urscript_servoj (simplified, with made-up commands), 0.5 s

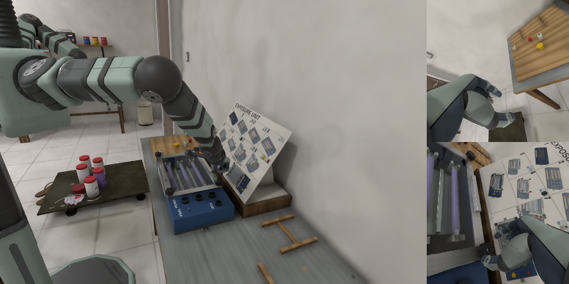R joints 125 70 9 97 6 2 -78, 465 -439 909, 1 0 -100, 98 18 0, 24, tips 11 14 105, 13 65 105, 5 37 61, -8 34 54. L joints 141 49 27 134 42 26 -21, 443 247 1042, 0 0 -100, -100 -1 0, 23, tips 13 -15 105, 13 -64 105, 5 -37 62, -8 -34 55. Torso joints 836. Base. Camera -109 -856 1376, 72 56 -42, 63 -78 4
right: servoj([2.1883, 1.2302, 0.1609, 1.6982, 0.0980, 0.0336, -1.3667])
right: rq_move(180)
right: set_thumb([0.011, 0.014, 0.105])
right: set_index([0.013, 0.065, 0.105])
right: set_middle([0.005, 0.037, 0.061])
right: set_ring([-0.008, 0.034, 0.054])
left: servoj([2.4558, 0.8476, 0.4716, 2.3374, 0.7297, 0.4478, -0.3705])
left: rq_move(183)
left: set_thumb([0.013, -0.015, 0.105])
left: set_index([0.013, -0.064, 0.105])
left: set_middle([0.005, -0.037, 0.062])
left: set_ring([-0.008, -0.034, 0.055])
set_torso([0.836])
set_base([0.000, 0.000, 0.0000])

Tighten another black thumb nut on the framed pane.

right: servoj([2.1704, 1.0920, 0.2150, 1.8815, 0.0813, 0.0549, -1.4507])
right: rq_move(181)
right: set_thumb([0.012, 0.015, 0.104])
right: set_index([0.013, 0.064, 0.105])
right: set_ring([-0.008, 0.034, 0.056])
left: servoj([2.4570, 0.8468, 0.4722, 2.3372, 0.7306, 0.4462, -0.3695])
left: rq_move(184)
set_base([0.000, 0.000, 0.0001])
